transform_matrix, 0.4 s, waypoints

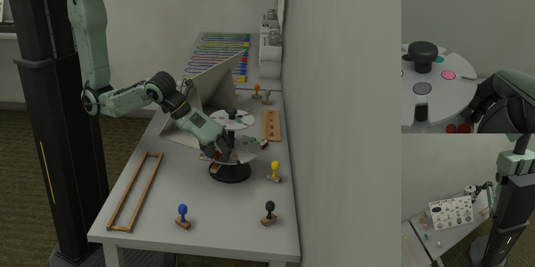R 512 20 113, 5 34 -94, 99 -15 0, 43, tips 19 25 148, 31 86 150, 8 89 149, -13 50 72. Base. Camera 1007 -879 728, -46 75 -47, 86 52 0
matrix: 0.141 0.989 0.050 0.512 0.928 -0.150 0.340 0.020 0.344 -0.001 -0.939 0.113; gripper: 0.043; thumb: 0.019 0.025 0.148; index: 0.031 0.086 0.150; middle: 0.008 0.089 0.149; ring: -0.013 0.050 0.072
base: 0.000 0.000 0.000

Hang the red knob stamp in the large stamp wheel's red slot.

matrix: 0.141 0.989 0.050 0.512 0.928 -0.150 0.341 0.021 0.344 -0.002 -0.939 0.114; gripper: 0.057; thumb: 0.019 0.020 0.148; index: 0.031 0.092 0.150; middle: 0.008 0.097 0.149; ring: -0.013 0.049 0.078
